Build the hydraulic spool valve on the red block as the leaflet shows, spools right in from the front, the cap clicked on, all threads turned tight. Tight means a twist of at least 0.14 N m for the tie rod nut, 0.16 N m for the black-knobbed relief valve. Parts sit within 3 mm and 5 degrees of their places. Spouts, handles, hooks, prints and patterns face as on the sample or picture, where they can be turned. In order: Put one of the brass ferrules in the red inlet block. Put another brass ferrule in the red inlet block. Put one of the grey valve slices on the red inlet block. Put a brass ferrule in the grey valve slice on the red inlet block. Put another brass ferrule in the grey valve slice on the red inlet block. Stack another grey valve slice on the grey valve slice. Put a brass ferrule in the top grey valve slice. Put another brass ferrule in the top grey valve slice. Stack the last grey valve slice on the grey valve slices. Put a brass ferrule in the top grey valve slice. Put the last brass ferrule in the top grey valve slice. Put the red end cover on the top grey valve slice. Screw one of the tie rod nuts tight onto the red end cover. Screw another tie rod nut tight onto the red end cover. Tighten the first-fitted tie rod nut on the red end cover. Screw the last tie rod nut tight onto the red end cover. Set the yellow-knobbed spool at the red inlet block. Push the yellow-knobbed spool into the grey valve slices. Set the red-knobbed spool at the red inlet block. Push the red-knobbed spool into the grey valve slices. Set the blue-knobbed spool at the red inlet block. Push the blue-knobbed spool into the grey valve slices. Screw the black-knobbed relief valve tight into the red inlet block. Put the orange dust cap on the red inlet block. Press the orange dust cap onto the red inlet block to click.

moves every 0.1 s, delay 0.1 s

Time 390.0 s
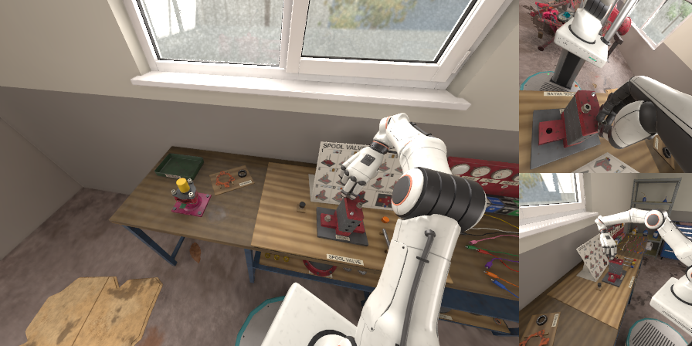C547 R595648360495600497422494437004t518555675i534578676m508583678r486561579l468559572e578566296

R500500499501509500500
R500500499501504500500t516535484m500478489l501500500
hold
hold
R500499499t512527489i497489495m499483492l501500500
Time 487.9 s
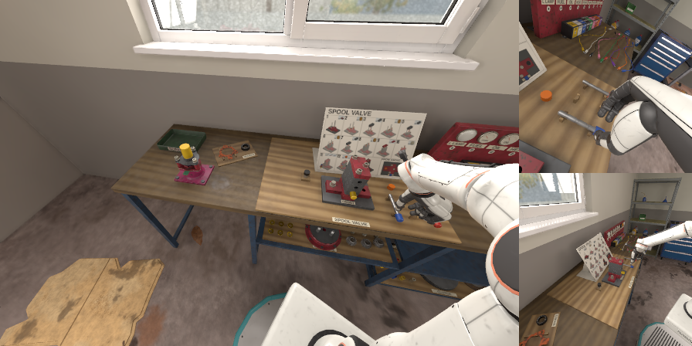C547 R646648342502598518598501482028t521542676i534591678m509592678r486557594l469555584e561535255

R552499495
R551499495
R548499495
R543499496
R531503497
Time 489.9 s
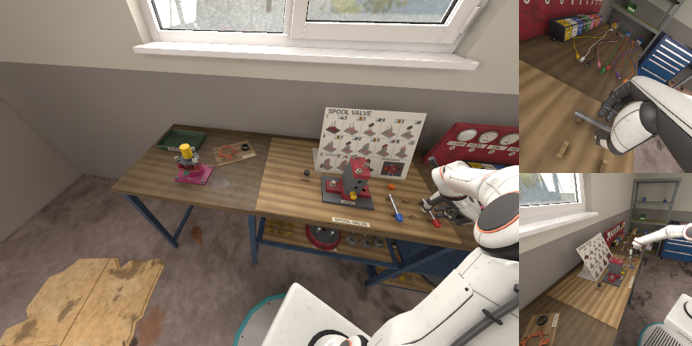C547 R679660346503599516598500481028t521542676i534591678m509592678r486557594l469555584e582548270

R499501499
R499499499
Rt500501500i500498500m500498500
Rt500503500i500496500m500495500
Ri500496500
Rt500503500i500496500m500495500
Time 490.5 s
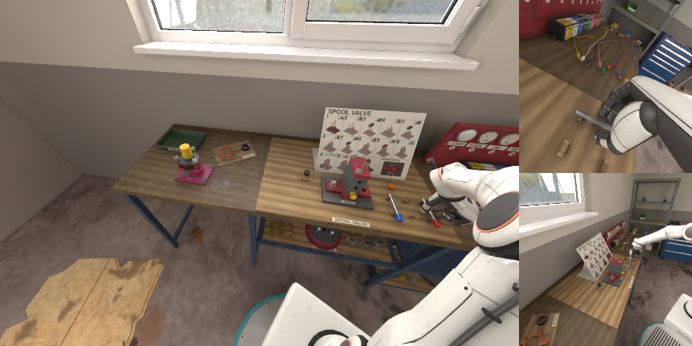C547 R679661346503599516598500481025t521543676i534589678m509590678r486557594l469555584e583548270

Rt500503500i500496500m500495500
Ri500496500m500495500
Rt500503500i500496500m500495500
Rt500503501i500495500m500499500
Ri500495500m500501500
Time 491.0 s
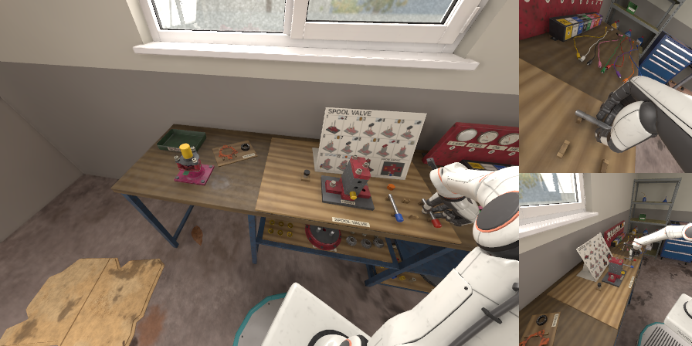C547 R679661346503599516598500481014t521547676i534583678m509582678r486557594l469555584e583548270

Rt500499500i500495500
Rt501507498i499497499m500495499r500500499l501500500
Rt502522492i498490496m500488495r500500496l501501497
Rt504536486i496484493m499483492l501501496
Rt504538484i496482492m499483491r500500496
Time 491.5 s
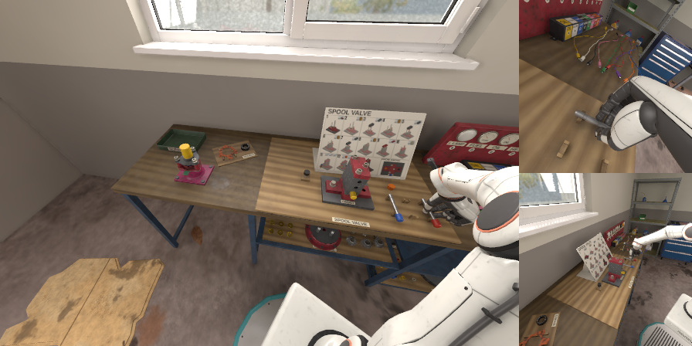C547 R679661346503599516598500481009t522549676i534580678m509580678r486557593l470556583e583548270

Ri496481492m498482491r500500496l501501497
Rr500500496l501501497
Rr500501496l501501497
Rr500501496l500501497
hold
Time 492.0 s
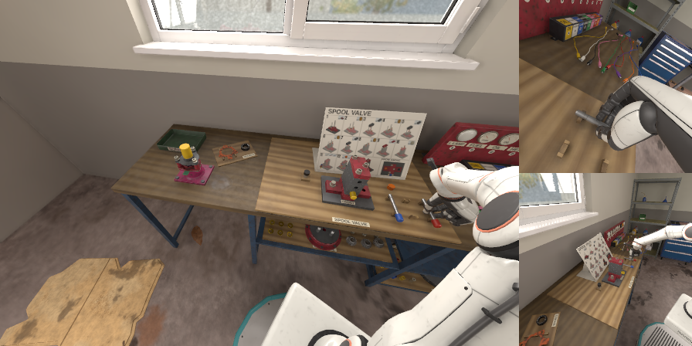C547 R679661346503599516598500481007t521551676i533579678m508580677r486558586l470557578e583548270

R500498499r499501496l500501497
R500491499
R499483499r499501497l500501497
R496479499
R491478499r500502498
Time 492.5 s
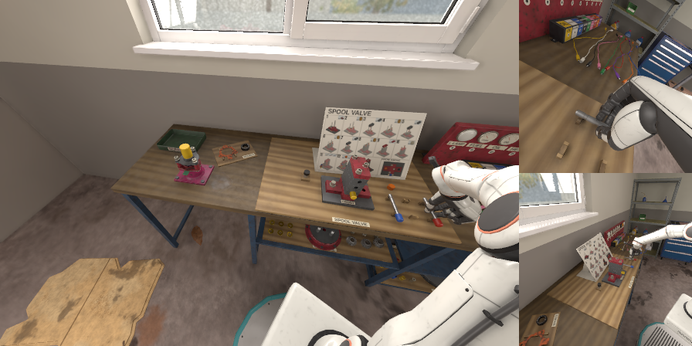C547 R679658346503599517598500481007t521551676i533579678m508580677r486559581l469559573e582547269

R480480498
R468481496
R458483495
R453484495
R450485495
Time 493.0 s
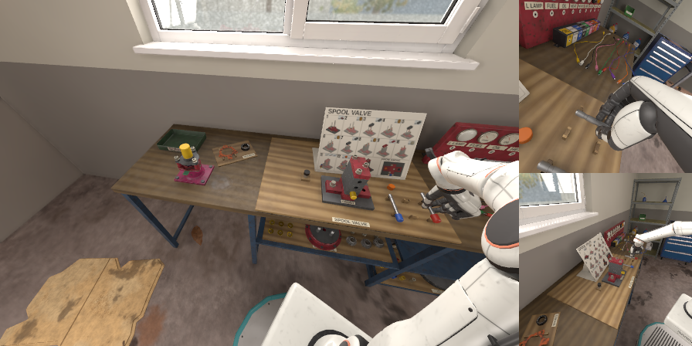C547 R666648345504598517598499481007t521551676i533579678m508580677r486560580l469559572e572541263

R449486495
R449488495
R449490494
R449492494
R448493495
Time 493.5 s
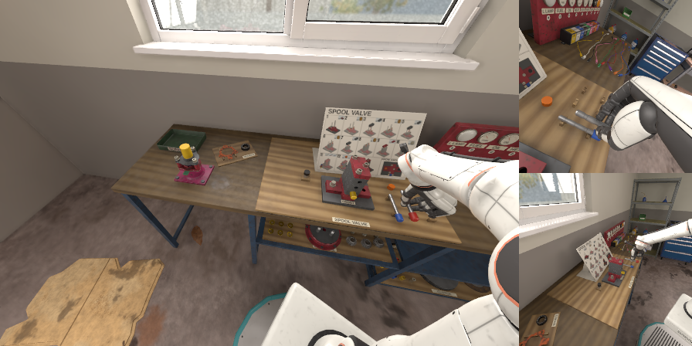C547 R639641342505598517598499481007t521551676i533579678m508580677r486560580l469559572e558534251

R448495495
R448496495
R449498494
R449499494
R453500495
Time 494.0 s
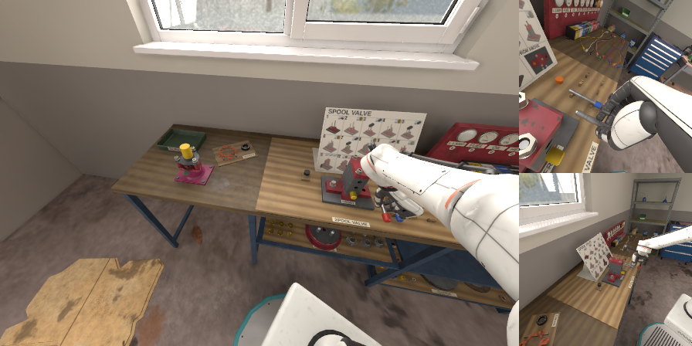C547 R611638340505598517598498481007t521551676i533579678m508580677r486560580l469559572e550532241

R459501497
R474501501
R488501505
R496500504
hold
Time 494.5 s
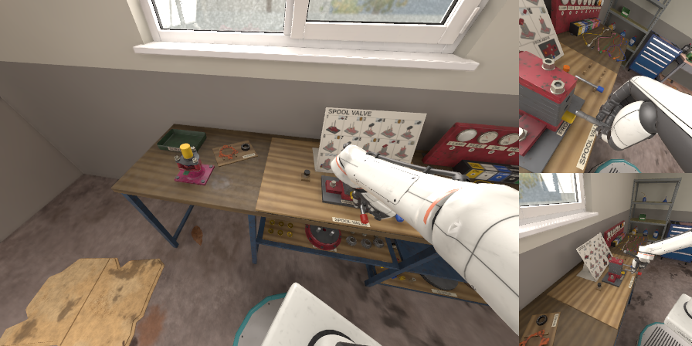C547 R594639340504599517598499481007t521551676i533579678m508580677r486560580l469559572e548531238

R501499500500499501500
hold
hold
hold
R501498503501500500500
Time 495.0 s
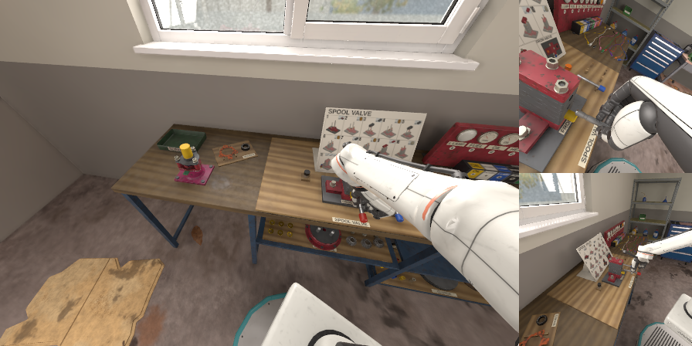C547 R594639340503599516598500482007t521551676i533579678m508580677r486560580l469559572e548531238

R502498507501501500500
R502498509501501500500
R502499508
R502499507
R502499506
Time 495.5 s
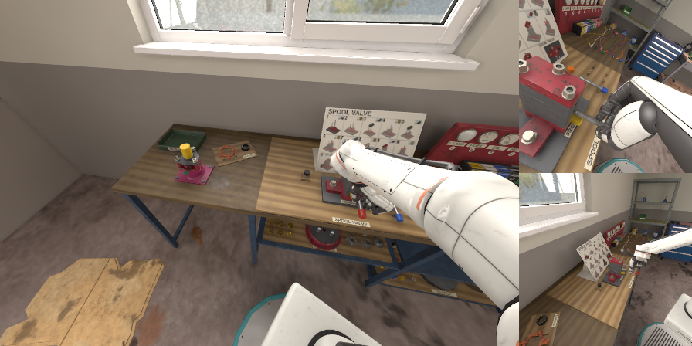C547 R594639344503598517598500481007t521551676i533579678m508580677r486560580l469559572e549532242

R502499505
R502499506
R502498510
R503497515
R503497520
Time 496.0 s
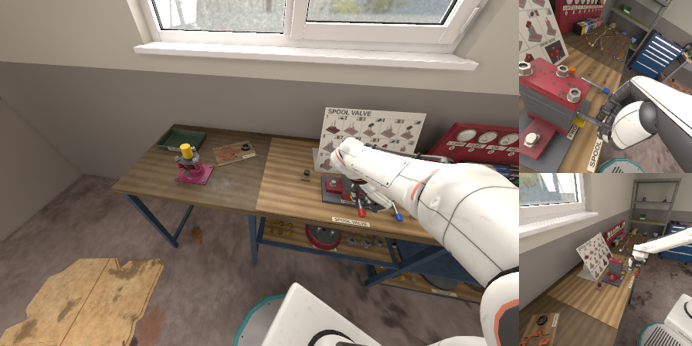C546 R595639347503599517598500480007t516551676i533579678m507580678r486560580l469559572e549532245

R504497523
R504497523
R503502513t507525489i498489495m500485493r500501499
R501500506
Rt503493505i501503503m501499502r500497514l501496513
